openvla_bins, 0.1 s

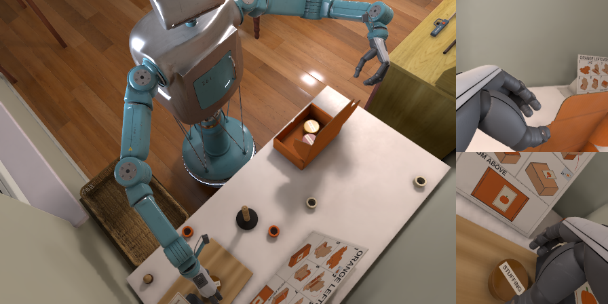R -57 446 1067, 10 43 90, 52 74 -42, 84, tips 15 -3 124, 21 96 126, 4 96 125. L 464 -256 1100, -58 74 34, -63 -67 39, 26, tips 15 -26 124, 21 -67 126, 4 -68 125. Base. Camera 2021, -11 -43 -90

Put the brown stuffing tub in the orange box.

128 131 136 128 128 128 223 128 128 128 128 128 128 128 128 128 128 128 128 128 128 128 72 128 128 128 128 128 128 128 128 128 128 128 128
